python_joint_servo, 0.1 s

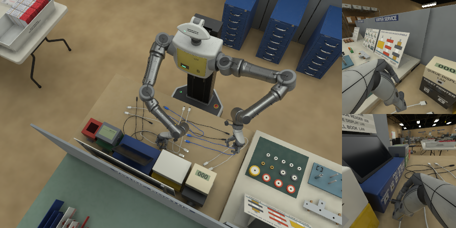R joints 83 9 -87 65 -135 103 -4, 681 27 32, 60 0 -80, 1 -100 0, 0, tips 17 37 123, 20 57 124, 7 49 67, -11 47 59. L joints 79 107 -83 122 -124 57 -59, 550 465 224, 46 -27 -85, -50 -87 1, 15, tips 16 -29 122, 18 -73 124, 7 -47 80, -11 -44 71. Torso joints 686. Base. Camera 1136 442 1838, -36 -23 -90, -45 89 -5
right.servo_j([1.444, 0.151, -1.522, 1.127, -2.350, 1.800, -0.070])
right.gripper.move(0.000)
right.move_thumb(0.017, 0.037, 0.123)
right.move_index(0.020, 0.057, 0.124)
right.move_middle(0.007, 0.049, 0.067)
right.move_ring(-0.011, 0.047, 0.059)
left.servo_j([1.382, 1.870, -1.451, 2.137, -2.164, 0.987, -1.027])
left.gripper.move(0.015)
left.move_thumb(0.016, -0.029, 0.122)
left.move_index(0.018, -0.073, 0.124)
left.move_middle(0.007, -0.047, 0.080)
left.move_ring(-0.011, -0.044, 0.071)
torso.move(0.686)
base.move(0.000, 0.000, 0.000)

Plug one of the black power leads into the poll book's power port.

right.servo_j([1.449, 0.151, -1.521, 1.107, -2.339, 1.783, -0.106])
right.move_thumb(0.018, 0.058, 0.113)
right.move_index(0.024, 0.036, 0.110)
left.move_thumb(0.016, -0.028, 0.122)
left.move_index(0.017, -0.073, 0.124)
